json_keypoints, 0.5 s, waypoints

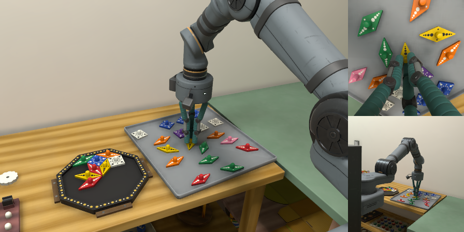R 662 -4 28, 0 0 -100, -9 100 0, 11. Base. Camera -10 365 535, 79 -37 -49, -41 -91 3
{"arm": {"points": [662.1, -3.8, 148.0, 663.4, -19.4, 28.0, 660.5, 11.3, 28.0]}, "base": [0.0, 0.0, 0.000]}

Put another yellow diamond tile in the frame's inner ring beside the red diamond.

{"arm": {"points": [653.7, 22.6, 179.1, 655.4, 8.6, 59.1, 652.3, 36.5, 59.1]}}
